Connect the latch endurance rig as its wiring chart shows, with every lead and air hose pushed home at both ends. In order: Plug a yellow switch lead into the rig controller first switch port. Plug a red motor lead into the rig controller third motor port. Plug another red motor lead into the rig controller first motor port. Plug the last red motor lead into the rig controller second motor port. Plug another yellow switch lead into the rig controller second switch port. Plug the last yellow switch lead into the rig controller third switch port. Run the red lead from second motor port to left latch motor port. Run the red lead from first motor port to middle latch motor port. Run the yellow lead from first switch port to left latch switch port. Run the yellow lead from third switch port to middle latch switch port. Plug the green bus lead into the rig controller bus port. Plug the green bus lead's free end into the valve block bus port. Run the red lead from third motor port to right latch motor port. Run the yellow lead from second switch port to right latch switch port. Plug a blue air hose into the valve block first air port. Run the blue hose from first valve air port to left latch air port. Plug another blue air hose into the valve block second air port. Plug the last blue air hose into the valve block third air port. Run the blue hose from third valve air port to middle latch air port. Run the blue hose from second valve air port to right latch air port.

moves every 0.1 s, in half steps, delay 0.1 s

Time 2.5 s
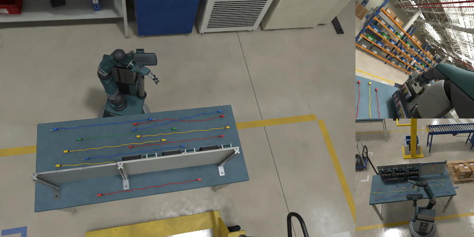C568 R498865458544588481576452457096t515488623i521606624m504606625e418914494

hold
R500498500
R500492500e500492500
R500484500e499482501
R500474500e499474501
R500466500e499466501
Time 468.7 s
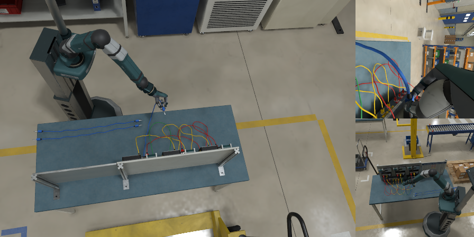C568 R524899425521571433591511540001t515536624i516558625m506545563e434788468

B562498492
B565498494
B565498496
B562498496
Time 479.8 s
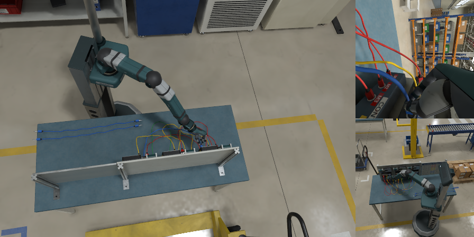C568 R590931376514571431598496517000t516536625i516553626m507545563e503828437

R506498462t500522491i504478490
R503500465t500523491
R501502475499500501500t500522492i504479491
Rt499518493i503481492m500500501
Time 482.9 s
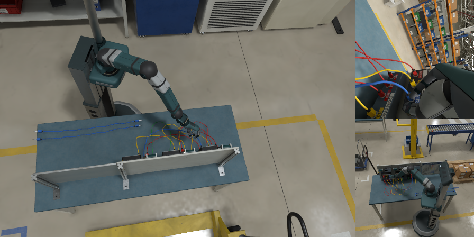C568 R573920385509587451599486492000t516537623i516557624m507544573e495807439

R436492504528532483500t499497502i499503502
R459496503517520489500t500502500i500497499m499500500
R484500501507508496500t501512496i502487495m500500497
R499502499t500502499i500498499m500500499
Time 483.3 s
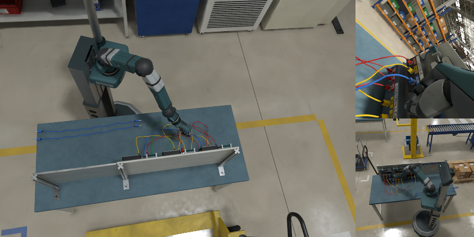C568 R560919387511593466592478467000t515537624i516556625m506544575e490800438

Rt501506498i501494498m500500498
Rt500499500i500501500m500500497
hold
Rm500500497
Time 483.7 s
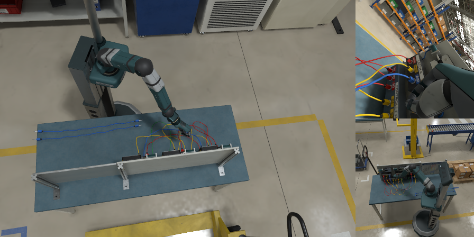C568 R560919387511594467591478466000t516540623i517552624m506544572e490800438

R500500500t500503499i500497499
Rt501511496i502489496m500500498
Rt502519492i503482492m500500497
Rt502516493i503485493m500500497
Rt501507497i500493497m500500497
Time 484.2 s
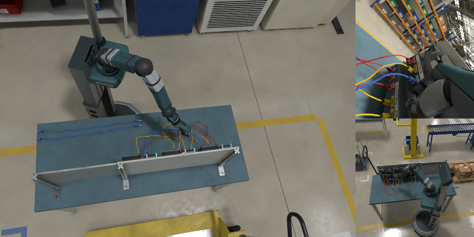C568 R560919387510594466591478466000t515541622i518551623m506544568e490800438

Rt501499500i499502500m500500497 B497500500
Rt501497501i500504501 B488500500
Rt500497501m500501500 B474500500
R493496501m500500502 B461500500
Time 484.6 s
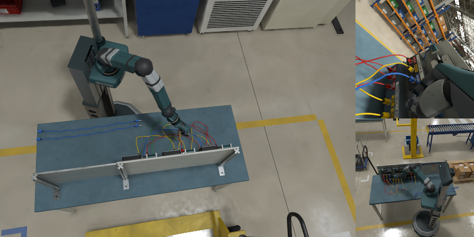C568 R559920387510594467592478466000t515540623i517553624m506544564e488800439

Rt501507497i501493497m500500503 B450500500
Rt502517493i502484493m500499502 B443500500
Rt503522490i504480490m500500499 B438500500
Rt501513495i502489495m500500497 B436500500
